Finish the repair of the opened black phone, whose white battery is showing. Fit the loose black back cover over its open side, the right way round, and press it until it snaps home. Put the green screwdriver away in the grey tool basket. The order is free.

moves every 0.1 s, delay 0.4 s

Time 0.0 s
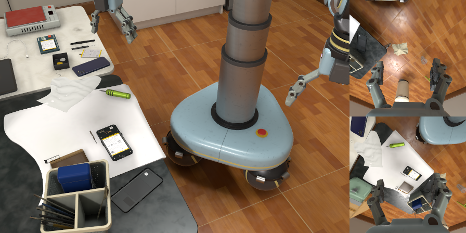C543 R452629478500600499593499463104e465575557 L569610373500600501593500463104e597578442

hold
R500501500 L500501500
R500506500e500505500 L500506500e500506500
R500511501e499511500 L500512501e500513500
R500517501e498516501 L500517501e500519500
R500521500e499519500 L500521500e500522500
R500525500e501522499 L500526500e500523500
R500524500e501521500 L500525500e500523500
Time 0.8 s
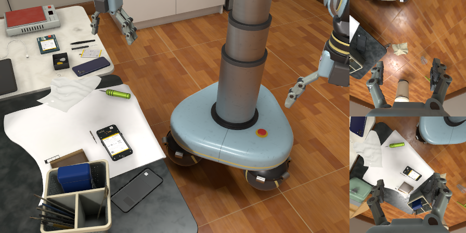C543 R452633478500600500593499463104e465577557 L569614373500600501593500463104e597580442

R501521501500500500500e499519500 L500522501e500522500
R501520501e498519500 L500520500500500500500e500522499
R500520500e498519500 L501523501e500523499
R500521500e498519500 L501526502501500499500e500523500
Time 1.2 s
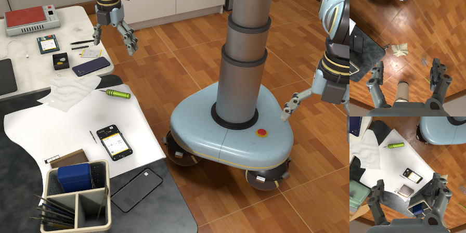C543 R452643478500600500593499463104e466586557 L569625373500600501593500463104e597590442

R500519500e497518500 L501526502502500499500e500523500
R500520501e497518500 L501527502e500523500
R500521500e497518500 L501528503502500500500e501523501
R500521500e498519500 L501529504502500499500e501524501
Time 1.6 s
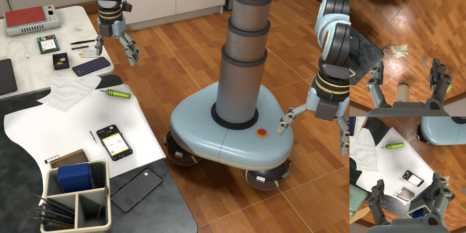C543 R452651478501600500593499463104e465594557 L569634373501600502593500463104e597600442

R500520500e497518500 L501528503502500499500e500524501
R500519500e496518500 L501528503e501524501
R500520500e497518500 L502528503502500499500e501524501
R500520500e496518500 L502529504502500499500e501524501
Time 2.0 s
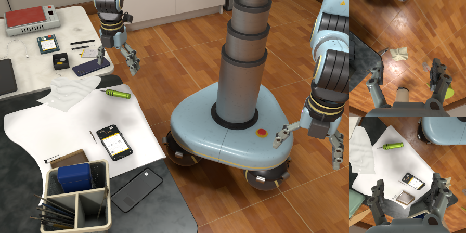C543 R452662478500600500593499463104e464603558 L569648375502600505593500463104e597610442

R500520500e496517500 L502529504502500499500e501524501
R500520500e496517500 L502529505502500499500e501524501
R500518500e495516500 L501527504502500499500e500523500
R500514500e491514501 L501521503502500500500e500523499
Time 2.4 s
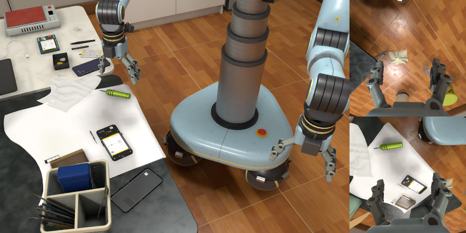C543 R452670478500600500593499463104e462610558 L570661376503600508593500463104e597620443

R500508499e492509501 L501513502501500500500e500516499
hold
hold
hold
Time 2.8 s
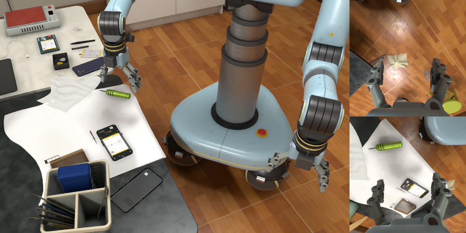C543 R452678478501600500593499463104e460617558 L571671378504599511593500463104e597631443

hold
hold
hold
hold
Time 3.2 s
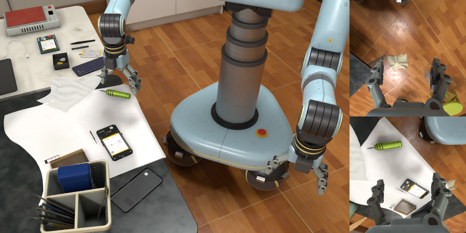C543 R452678478500600500593499463104e459618558 L571671378504599511593500463104e597632443

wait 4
R503503489500502500484 L500500500500491499500
R506506476500503500500 L500500500499481498500
R509510463500505500500 L500500500499471497500
R511513455500506501500 L500500500499464496500
R513513451500506501500 L500500500498460496500
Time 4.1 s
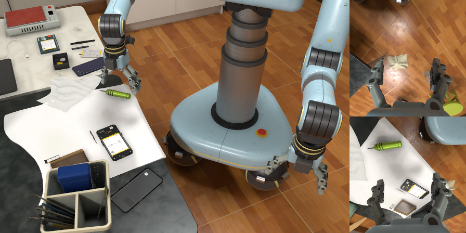C543 R452678477501600500592499462103e461620556 L571672378504599511595499467104e597632443

R514513451500506500500 L500500500498459496500
R513513451500506500500 L500500501498459496500
R513513451500507501500 L500500500499459496500
R513513451499507501500 L501500500499459496500
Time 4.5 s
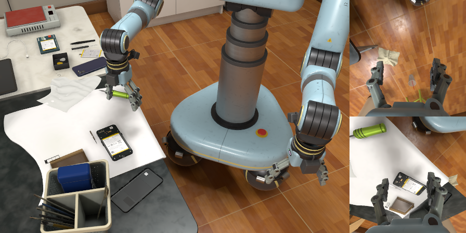C543 R456683458500600500589500455088e479635535 L571672378505599511598494517104e597632443

R513513451499506501500 L501499500498460496500
R512513451499506501500 L500500500498460496500
R512513451499507501500 L500500500498459496500
R512514451499507500500 L500500500498459496500
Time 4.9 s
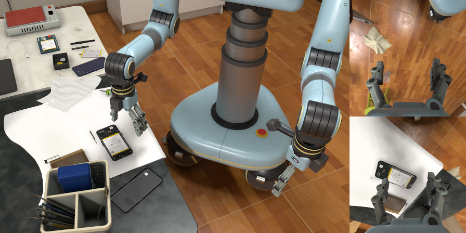C543 R462690434500600500584500445088e491638511 L571672378504599511563489576104e597632443

R511513452499506500500 L500500501499459496500
R510512456499506500500 L500500500499459496500
R509510462499505501500 L500499500498459496500
R507507472499504501500 L500499500498459496500
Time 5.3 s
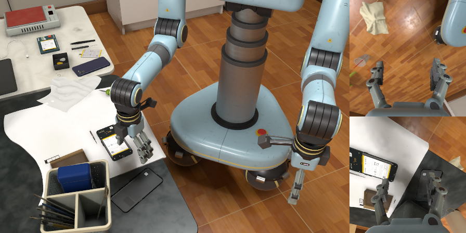C543 R468696413500600501578500437088e495634490 L571672378504599511507489599104e597632443

R504505481499503500500 L500500501499461496500
R501503490 L500500500499468497500
L500499500499477497500
L501499501499488498500
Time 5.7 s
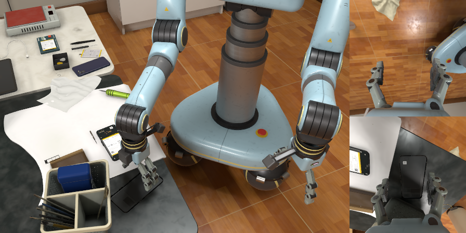C543 R471700399499600501574501433088e494626474 L571672378504599511454492589104e597632443

L500500501
L500500500
hold
hold
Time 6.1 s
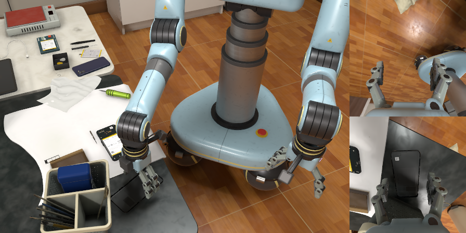C543 R472700396500600500573500432088e493625471 L571672378505599511426496567104e597632443

hold
R499501500
R499503500
R498504500
R498505499
R498505499499501500500
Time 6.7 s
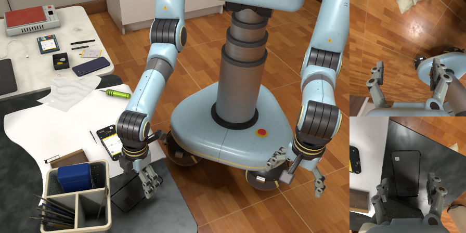C543 R471701397500600500573500432088e493625471 L571672378505599511426496567104e597632443

R498504499
R498505500
R498505500
R499505500
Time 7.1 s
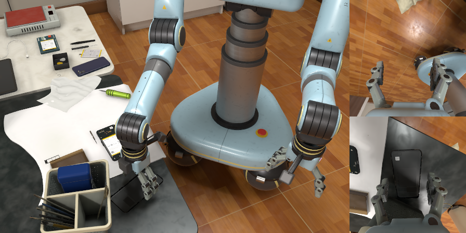C543 R471703396500600500573500431088e492624470 L571672378505599511426496567104e597632443

R500505500
R500505500
R500504500
R500503500
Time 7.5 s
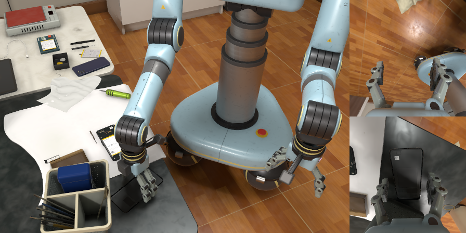C543 R470705396500600499572500431088e491624470 L571672378505599511426496567104e597632443

R500503500
R500503500
R500500500
hold
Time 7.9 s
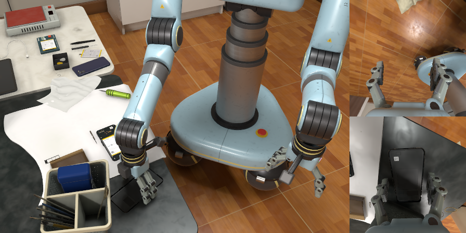C543 R470707396500600499572500431088e490623469 L571672378505599511426496567104e597632443

hold
hold
hold
hold
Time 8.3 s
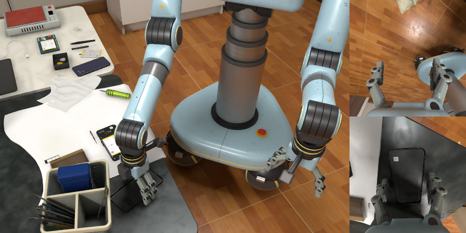C543 R470708396500600499572499431088e490623469 L571672378505599511426496567104e597632443

R500499500
R500498500500500501480
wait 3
R499501502501500500500
hold
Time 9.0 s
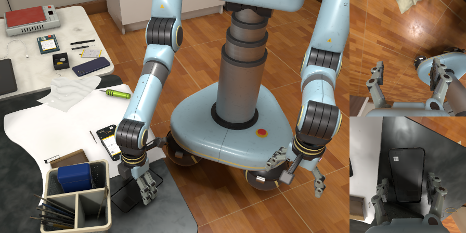C543 R470707396499600499572500431080e490623469 L571672378505599511426496567104e597632443

hold
hold
R502497503 L493500498499500504460
R505493505500500500500 L484500496498501509460
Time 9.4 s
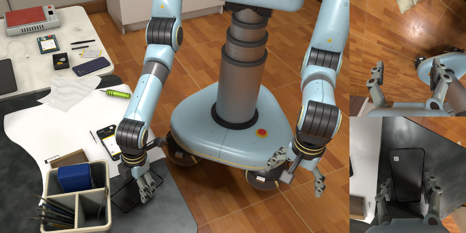C543 R470707396500600499572500431071e490623469 L571672378505599511426496567104e597632443

R510487503499502499500 L477499495497502514460
R513484501500504498500 L472499493497502518460
R513484493499506495500 L470499492497501519460
R512485485498508493500 L470499492497500520460
R510486481498510493500 L471498493497499520500
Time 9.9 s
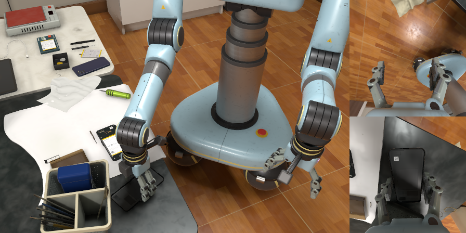C543 R472704397501600499572499430071e493625472 L565672376493599508428489568084e598632443

R511486482498510493500 L473498494498498520500
R511485482498510492500 L474497494498497520500
R511486482498510492500 L475497494499496520500
R511486481498510493500 L476497494499495519500
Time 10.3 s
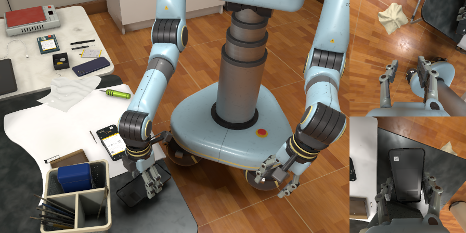C543 R477698392509600496563492423071e493624469 L552672373465594505433472569030e601632442

R511486481498510493500 L477497494500494519500
R511485482498510492500 L478497494500493519500
R510485481497510492500 L479496494501492519500
R511486482497510493500 L480495495502492518500
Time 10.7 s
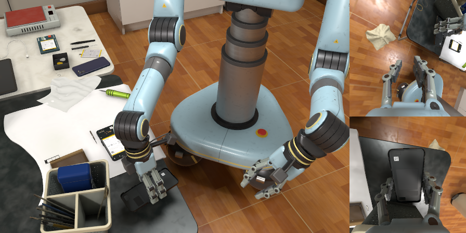C543 R482692384519598491549483415071e492620465 L541671370441580501440455566030e604633443

R511485481497509493500 L481496495502492518500
R511485482498509492500 L481496495502490517500
R510486482498510492500 L482496495503490516500
R509487483498509494500 L484496496504491515500
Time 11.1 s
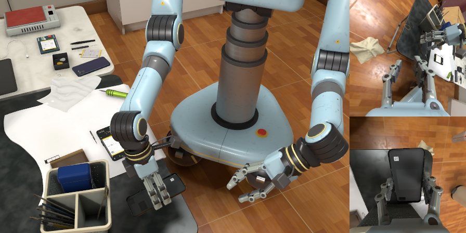C543 R487686376528595484533475409071e491617461 L531669368421562494447438558030e605634445

R508489485498507495500 L488497496504491512500
R506491489498506496500 L491497497503493509500
R505494494499504497500 L493498499501495506500
R503496497499502498500 L496499500500498503500
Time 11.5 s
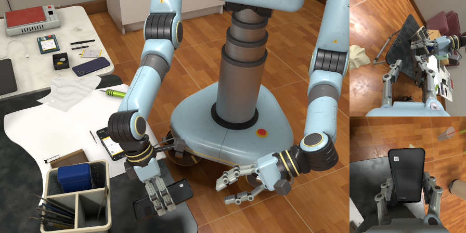C543 R491680369535591478519470406071e490613457 L524668366411544486455426550030e603634447

hold
L500499500500500501500
hold
hold
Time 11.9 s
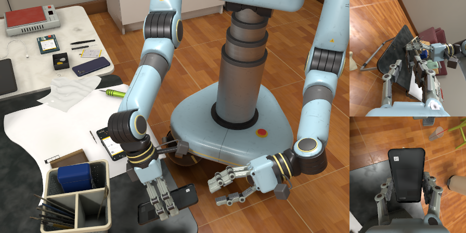C543 R493677364538589474510468406071e490612456 L520667364408534479460419543030e602635449

hold
L495504500
L490507499
L485508497
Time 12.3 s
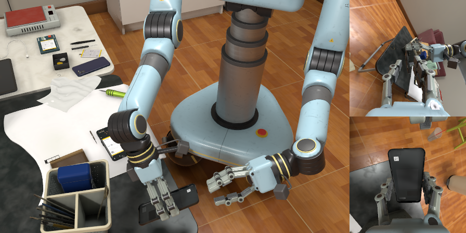C543 R493677364538589473510467406071e490613456 L520667364408533479461418543030e602635449

L483508496
L482507496
L484506497
L487504497
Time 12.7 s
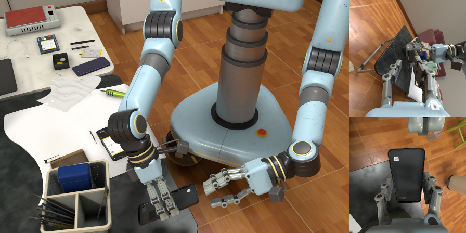C543 R493677364538589473510467406071e490613456 L516669364408533479461418543030e599634447

L491503498
L495501499
hold
hold
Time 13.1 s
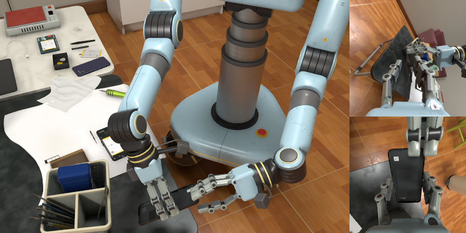C543 R493677364538589473510467406071e490613456 L509672362408533479461418543030e593632444

L500499500500499500470
hold
hold
hold
